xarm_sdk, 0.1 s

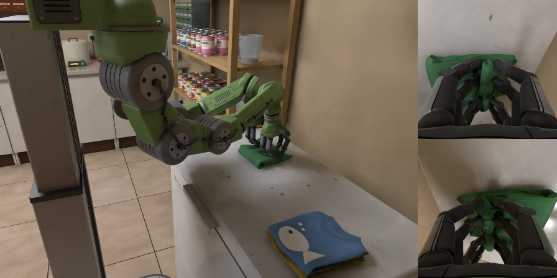R 622 61 41, 25 9 -96, -96 -6 -26, 17, tips 18 -17 147, 18 16 147, -18 16 147, -18 -17 147. L 614 161 41, 27 -5 -96, 96 11 26, 17, tips 18 17 146, 18 -16 147, -18 -16 147, -18 17 147. Base. Camera 3 -798 560, 33 85 -42, 93 -36 1
right.set_servo_cartesian([622.1, 61.4, 41.4, -164.9, 3.8, -85.3])
right.set_gripper_position(114)
right.move_thumb(18.4, -16.9, 146.6)
right.move_index(18.4, 16.1, 146.7)
right.move_middle(-18.4, 16.5, 146.7)
right.move_ring(-18.4, -16.7, 146.6)
left.set_servo_cartesian([613.9, 160.8, 41.1, 164.9, 4.2, 95.1])
left.set_gripper_position(117)
left.move_thumb(18.1, 17.0, 146.4)
left.move_index(18.4, -16.4, 146.7)
left.move_middle(-18.4, -16.4, 146.5)
left.move_ring(-18.4, 16.6, 146.5)
base.move(0.0, 0.0, 0.0)

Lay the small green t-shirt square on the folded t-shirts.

right.set_servo_cartesian([623.2, 62.0, 41.5, -164.9, 3.8, -85.3])
right.set_gripper_position(133)
right.move_thumb(18.4, -18.9, 146.6)
right.move_index(18.4, 19.3, 146.7)
right.move_middle(-18.4, 18.9, 146.8)
right.move_ring(-18.4, -19.1, 146.5)
left.set_servo_cartesian([613.9, 160.7, 41.1, 164.9, 4.2, 95.1])
left.set_gripper_position(135)
left.move_thumb(18.1, 19.1, 146.5)
left.move_index(18.4, -19.5, 146.8)
left.move_middle(-18.4, -18.8, 146.6)
left.move_ring(-18.4, 18.9, 146.7)
base.move(0.0, -0.2, 0.0)
